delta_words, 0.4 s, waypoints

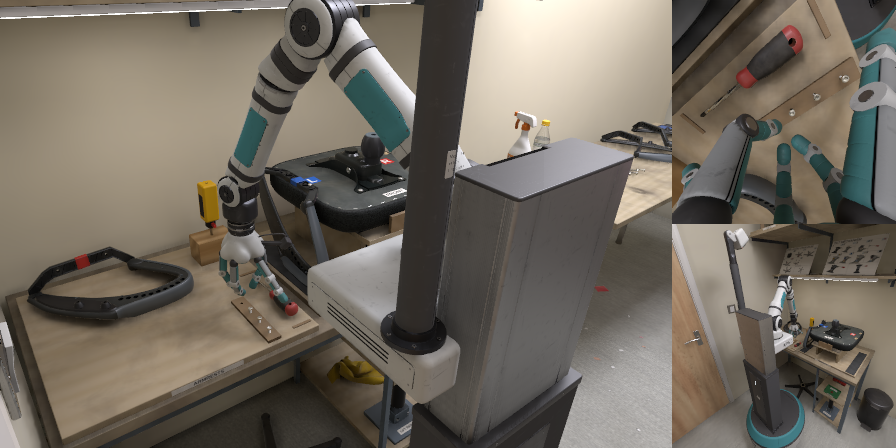R -198 697 1014, 0 100 0, -80 0 -60, 20, tips 0 -18 147, 113 -37 129, 10 14 146, -11 15 146, -111 -36 131. Base. Camera 791, 1 46 89, 100 -2 0

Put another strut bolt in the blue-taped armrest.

R right 11 down 51 near 14 tipaway 0 close 1t500500500i500500500m500500500r500500500l498499498 B500500500
